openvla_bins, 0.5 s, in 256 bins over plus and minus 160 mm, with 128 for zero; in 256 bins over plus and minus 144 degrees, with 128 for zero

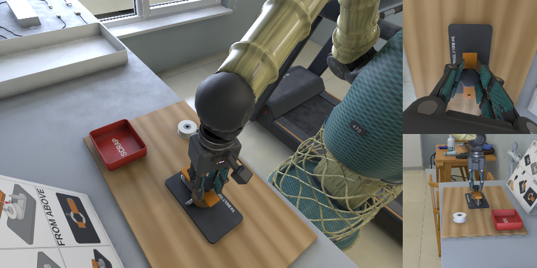R 11 107 525, -10 67 74, -92 22 -33, 32. Camera 1397, 10 -67 -73

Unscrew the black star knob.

128 128 127 133 92 89 52
